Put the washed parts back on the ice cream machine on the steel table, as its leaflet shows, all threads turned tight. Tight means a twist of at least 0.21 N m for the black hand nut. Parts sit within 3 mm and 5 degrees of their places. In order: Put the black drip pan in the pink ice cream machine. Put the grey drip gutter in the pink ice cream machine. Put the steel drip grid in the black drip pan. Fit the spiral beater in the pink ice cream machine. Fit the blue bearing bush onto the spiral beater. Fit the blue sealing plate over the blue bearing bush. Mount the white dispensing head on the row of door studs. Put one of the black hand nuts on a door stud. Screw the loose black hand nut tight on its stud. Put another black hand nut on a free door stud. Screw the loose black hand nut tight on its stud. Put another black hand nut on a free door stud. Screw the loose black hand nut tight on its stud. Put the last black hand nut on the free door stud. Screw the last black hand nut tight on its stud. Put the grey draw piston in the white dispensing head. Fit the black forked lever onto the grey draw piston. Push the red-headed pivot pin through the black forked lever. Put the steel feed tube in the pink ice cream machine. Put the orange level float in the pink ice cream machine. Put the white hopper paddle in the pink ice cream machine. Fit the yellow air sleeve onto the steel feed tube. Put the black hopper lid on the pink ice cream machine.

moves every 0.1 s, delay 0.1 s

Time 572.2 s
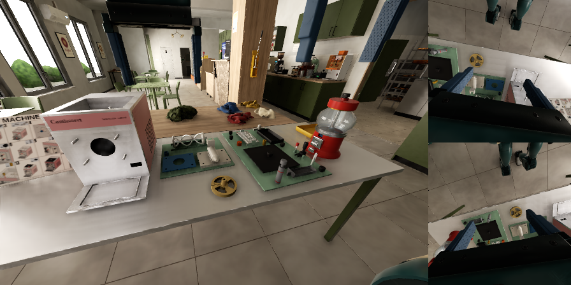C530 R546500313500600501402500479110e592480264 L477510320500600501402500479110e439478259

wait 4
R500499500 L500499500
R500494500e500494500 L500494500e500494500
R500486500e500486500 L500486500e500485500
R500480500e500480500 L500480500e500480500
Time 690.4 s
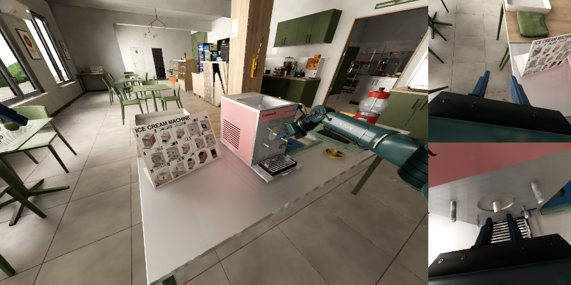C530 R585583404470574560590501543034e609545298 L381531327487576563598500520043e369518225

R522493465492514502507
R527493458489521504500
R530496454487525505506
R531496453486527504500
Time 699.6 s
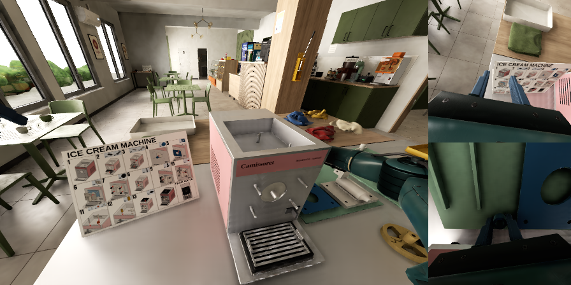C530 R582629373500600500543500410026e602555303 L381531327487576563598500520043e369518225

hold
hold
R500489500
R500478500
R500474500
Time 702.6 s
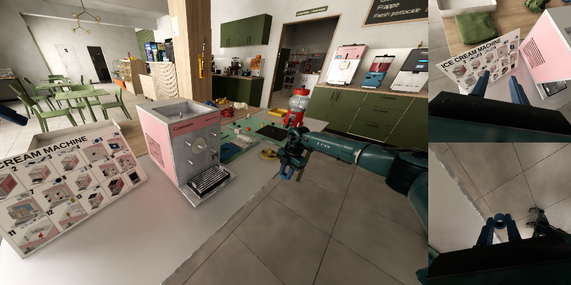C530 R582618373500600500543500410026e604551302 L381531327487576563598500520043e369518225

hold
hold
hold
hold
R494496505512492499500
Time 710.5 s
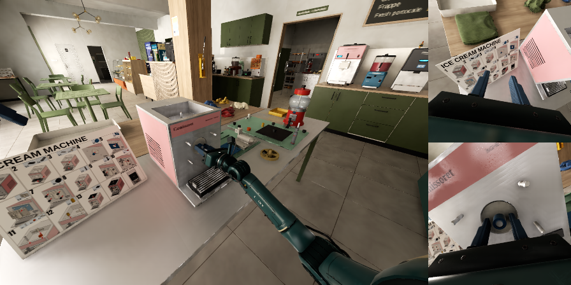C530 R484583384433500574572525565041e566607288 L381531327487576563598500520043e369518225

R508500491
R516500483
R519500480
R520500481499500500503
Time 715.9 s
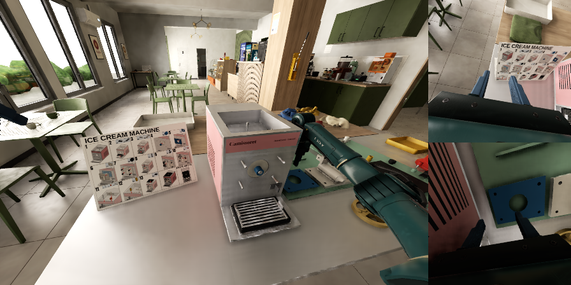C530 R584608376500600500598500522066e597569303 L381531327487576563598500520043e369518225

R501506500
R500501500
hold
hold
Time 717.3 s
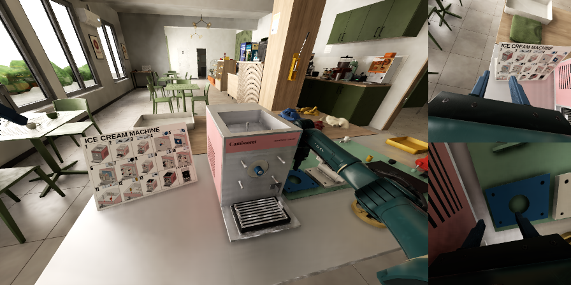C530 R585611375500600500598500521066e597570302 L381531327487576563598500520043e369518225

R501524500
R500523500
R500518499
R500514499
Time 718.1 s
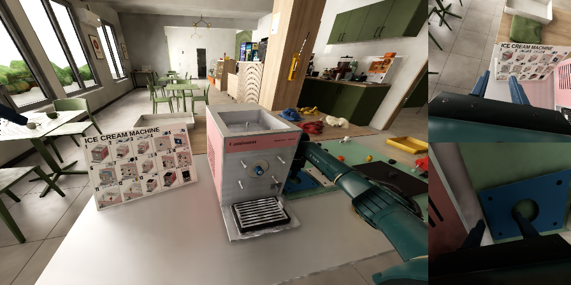C530 R585626375500600500598500521066e596575301 L381531327487576563598500520043e369518225

R500506500
R500502500
hold
R500500500500500500460
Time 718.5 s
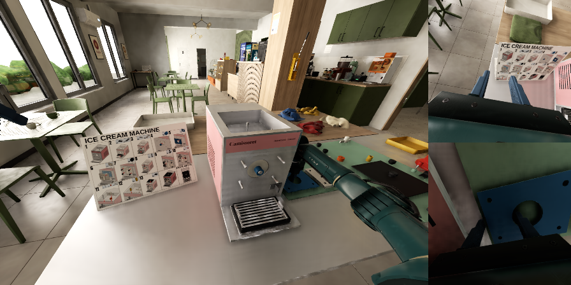C530 R585628375500600500598500522066e596575301 L381531327487576563598500520043e369518225

R500500500500500500460
R500500500500500500460
R500500500500500500460
R500500500500500500490
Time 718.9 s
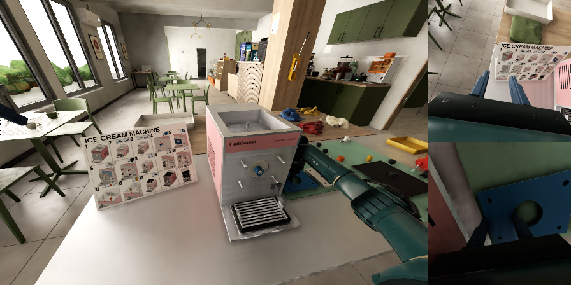C530 R585628375500600500598500522052e596575301 L381531327487576563598500520043e369518225

R500500500500500500490
R500500500500500500490
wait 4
R500489500
R500478500500501500500
R500472501
R500475500
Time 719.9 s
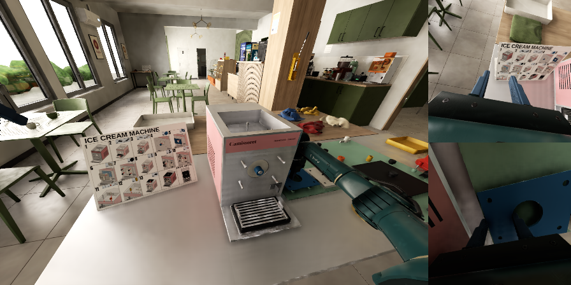C530 R585622375500600500598500521052e597573301 L381531327487576563598500520043e369518225

R500485501
hold
hold
hold
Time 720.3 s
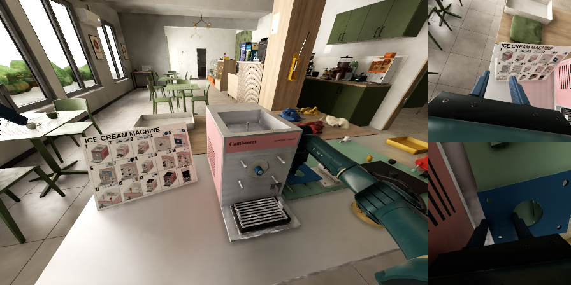C530 R585617375500600500598500521052e597571302 L381531327487576563598500520043e369518225

R500500500501500500500
B497503496
B493508488
B488514480
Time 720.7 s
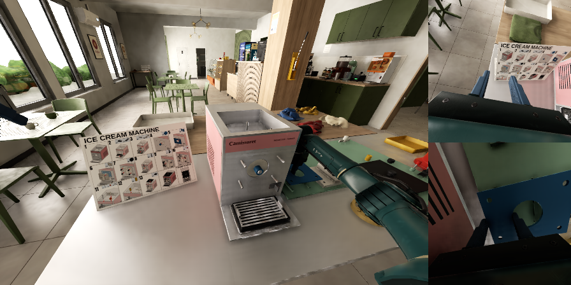C530 R585617375500600501598500521052e598571301 L381531327487576563598500520043e369518225

R499498499 B483519472
B479524466
B476528460
B474531455
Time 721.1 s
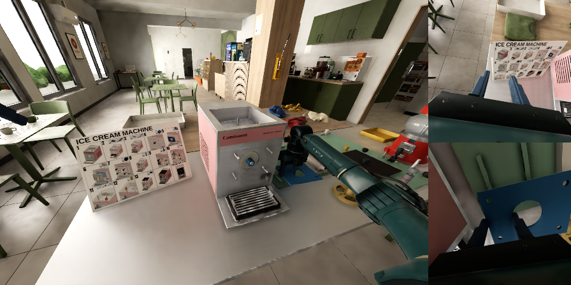C530 R585617375500600501598500521052e598572305 L381531327487576563598500520043e370518224

B472534451
B470536448
B469537446
B469537446
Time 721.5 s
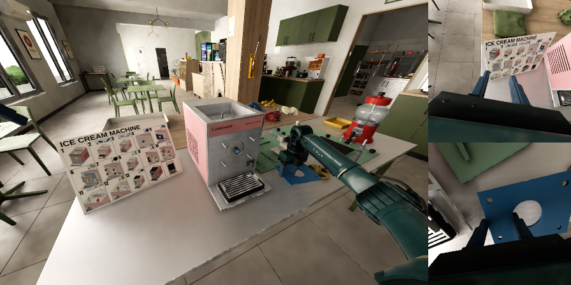C530 R585617375500600501598500521052e598572301 L381531327487576563598500520043e369518225

B470536448
B472535451
B474532454
B476529457
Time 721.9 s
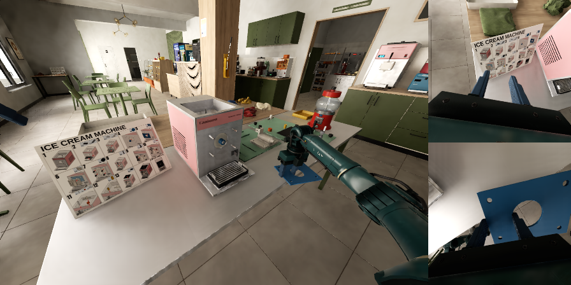C530 R585617375500600501598500521052e598572301 L381531327487576563598500520043e369518225

B479524464
B482520471
B487515478
B492509486
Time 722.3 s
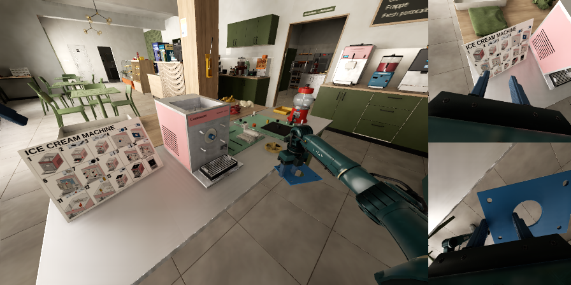C530 R585617375500600501598500521052e598572302 L381531327487576563598500520043e369518225

B496504494
hold
hold
hold
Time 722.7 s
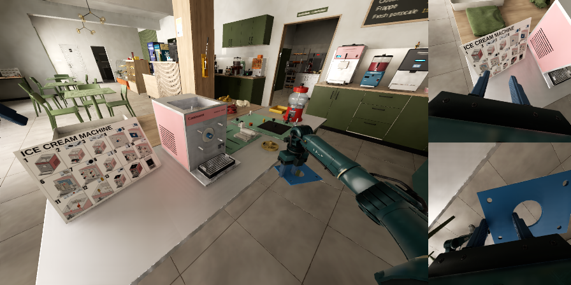C530 R585617375500600501598500521052e598572301 L381531327487576563598500520043e369518225

hold
hold
R476492504511497505500
R452484507522494511500
R445480506526492514500
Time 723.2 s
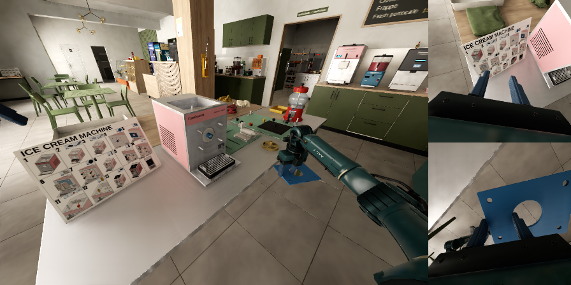C530 R575614377492598517597503526052e601574297 L381531327487576563598500520043e369518225

R444479506527492515500
R443479506527492514500
R442478506527492514500
R443477506526493514500
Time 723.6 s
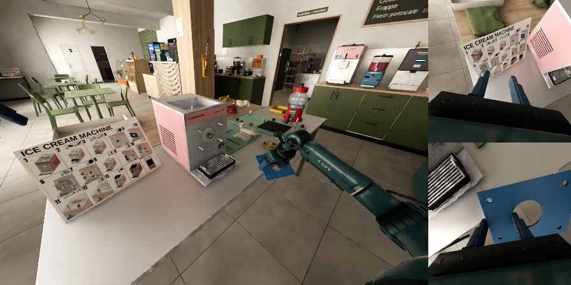C530 R554606379472583547592509539052e605580290 L381531327487576563598500520043e369518225

R443476505527492514500e491524490
R445476505527492514500
R444476503527492514500
R444474502527493514500
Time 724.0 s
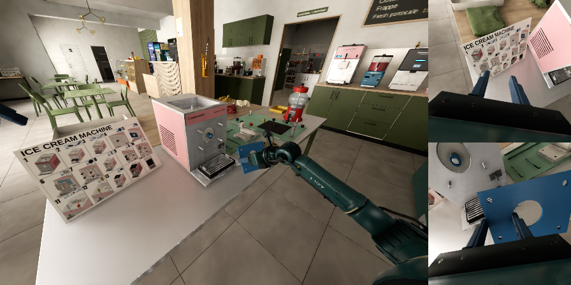C530 R529596382451551570584509553052e599591286 L381531327487576563598500520043e369518225

R445474502526493514500
R450477504523493512500
R454482506520494510500
R462487511515496508500
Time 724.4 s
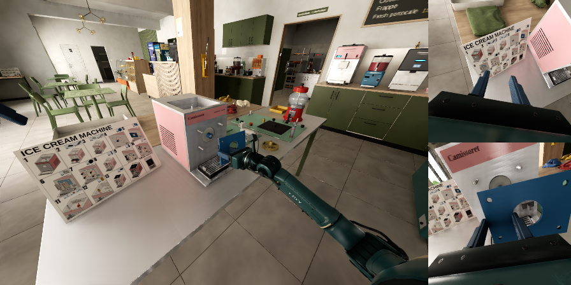C530 R503584384435509576576502565052e585600287 L381531327487576563598500520043e369518225

R470492515509498504500
R476496519504499502500
R480499520
R488500513
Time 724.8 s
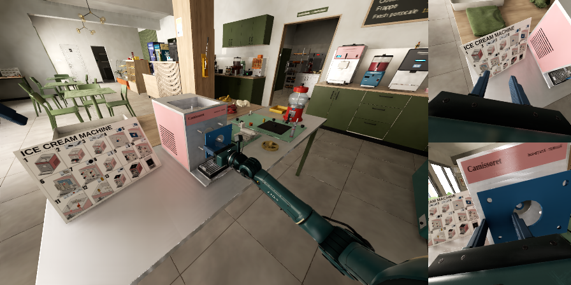C530 R493583390433500575575499567052e575599294 L381531327487576563598500520043e369518225

hold
hold
hold
hold
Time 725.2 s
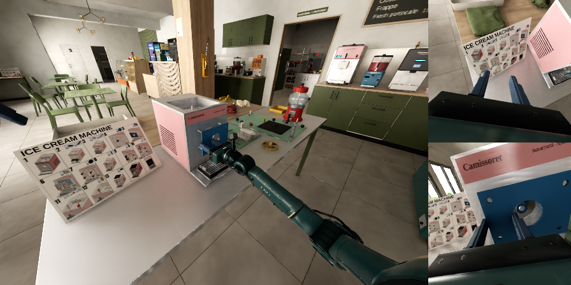C530 R491583392434500575575500566052e574599295 L381531327487576563598500520043e369518225

hold
R500500501
hold
R500500501
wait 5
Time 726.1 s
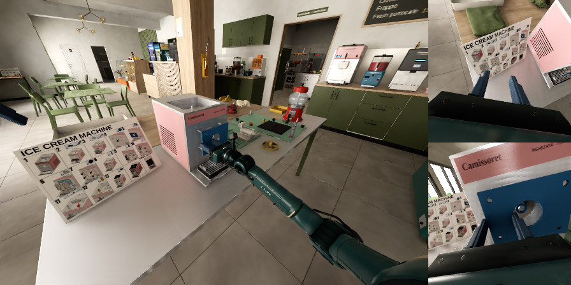C530 R491583393434500575575500566052e574599295 L381531327487576563598500520043e369518225

R500499501
R498499503
R496500504501500499500
R496500504
R496500504
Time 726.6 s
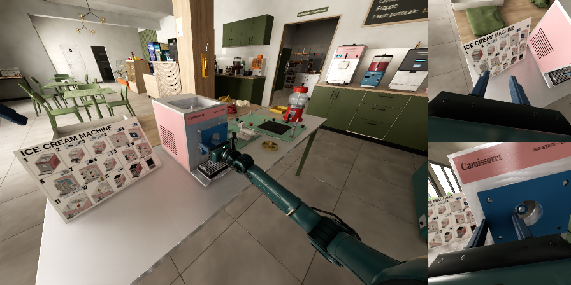C530 R490583394434500575575499566052e573598296 L381531327487576563598500520043e369518225

R496499503
R497500504
R497500504
R496500504
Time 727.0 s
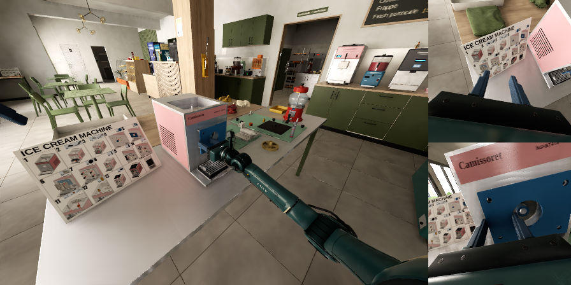C530 R488583396434500575575499566052e571597298 L381531327487576563598500520043e369518225

R496500504
R496499504
R496499504
R497500504
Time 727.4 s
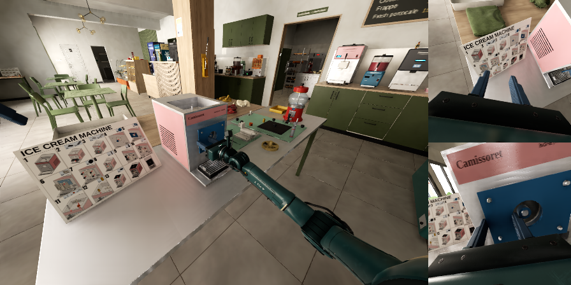C530 R486582398434500575575499566052e569596299 L381531327487576563598500520043e369518225

R497500503
R496500504
R496500504
R496500504
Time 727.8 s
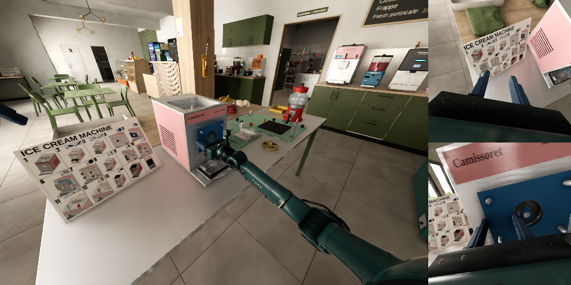C530 R485583400434500575575499566052e568595301 L381531327487576563598500520043e369518225

R497500504
R497499504
R496499504
R496500504
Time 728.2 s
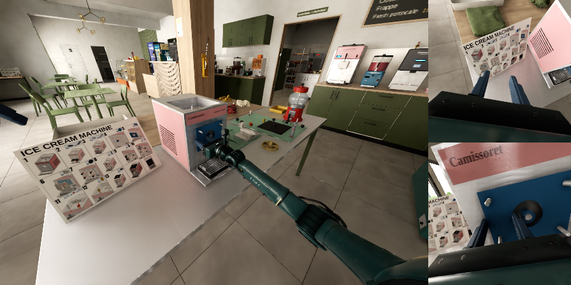C530 R483582402434500575575499566052e566593302 L381531327487576563598500520043e369518225

R497500503
R500500500
hold
hold
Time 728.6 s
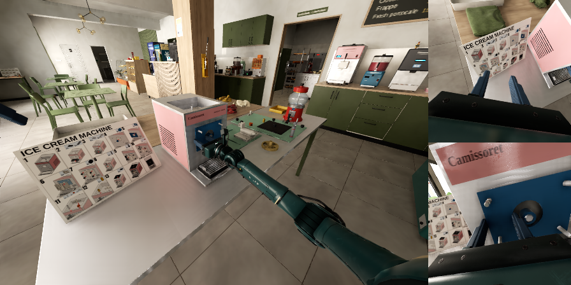C530 R483583402434500575575499566052e566593303 L381531327487576563598500520043e369518225

hold
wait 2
R500500500500500500510
R500500500500500500508
hold
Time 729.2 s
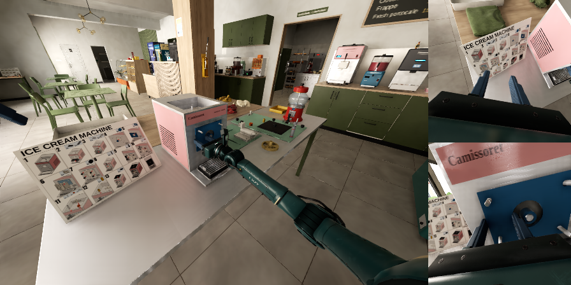C530 R483582402434500575575499566060e566593303 L381531327487576563598500520043e369518225

hold
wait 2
R508500492
R515500483
R519500480
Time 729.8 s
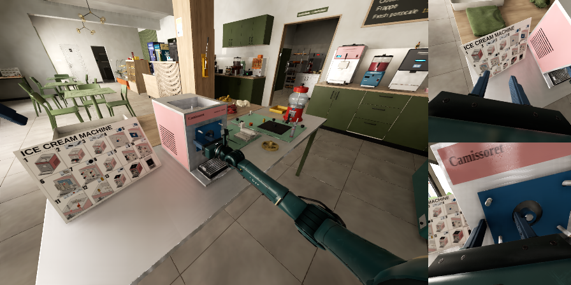C530 R485583399434500575575499566060e569596299 L381531327487576563598500520043e369518225

R519500481499500499500
R524502485495501497500
R530503489490501493503
R539505495482502488500e534481503
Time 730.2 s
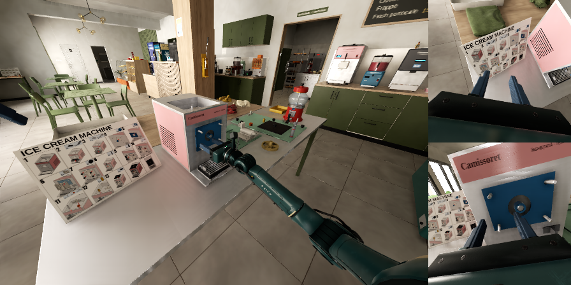C530 R495583392434507575575500566061e578598294 L381531327487576563598500520043e369518225

R547507499476503484500
R552507499474504482500
R552507498474504481500
R552507498474504481500
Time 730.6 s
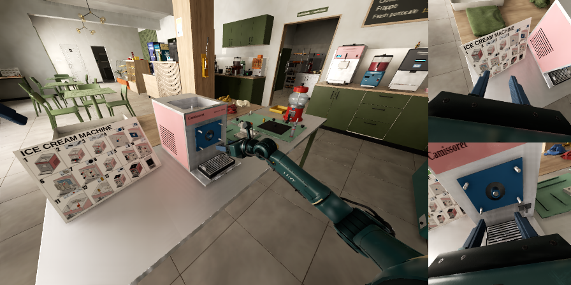C530 R516586390445547569579503561063e592584299 L381531327487576563598500520043e369518225

R553506498473504481504
R553505497473503482500
R555504496473504481505
R554504495474504481500
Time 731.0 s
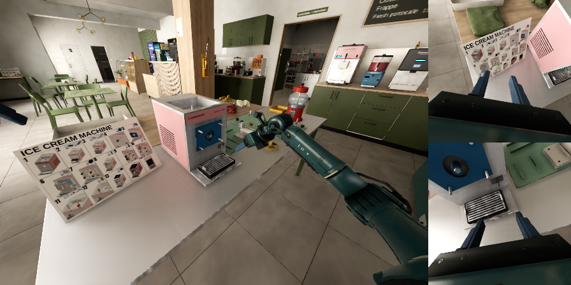C530 R540588389466583545584504555069e593569306 L381531327487576563598500520043e369518225

R553502495474504481500
R554501495474504481500
R550500495476504482500
R532500496484502488500
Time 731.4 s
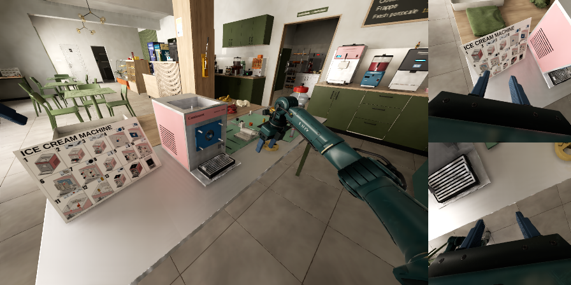C530 R563589387493599510588502548069e585556314 L381531327487576563598500520043e369518225

R511500498
R502501500
hold
hold
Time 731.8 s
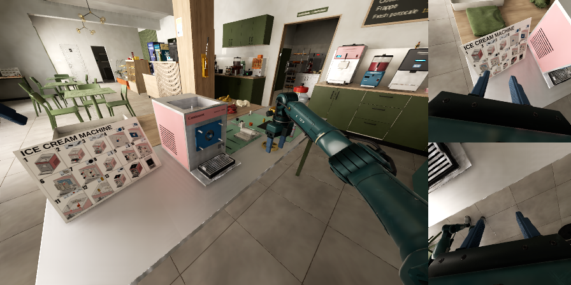C530 R568588386500600500588500547069e583553315 L381531327487576563598500520043e369518225

hold
hold
R499501500
hold
hold
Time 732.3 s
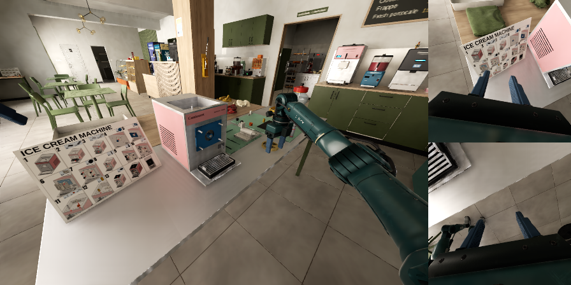C530 R568589386500600500588500547069e583554315 L381531327487576563598500520043e369518225

hold
B501499500
B504497502
R500500501 B508493504
B513488506
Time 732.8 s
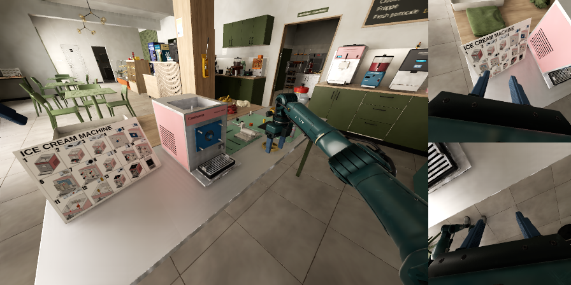C530 R568589386500600500588500547069e583554314 L381531327487576563598500520043e369518225

B517484508
B522481510
B526477512
B529474514
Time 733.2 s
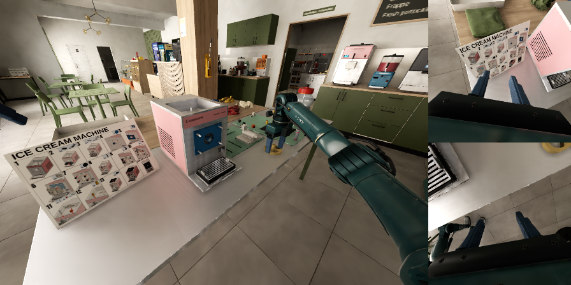C530 R568589386500600500588500547069e582554313 L381531327487576563598500520043e368518224

B532471515
B535469516
B537467517
B539466518
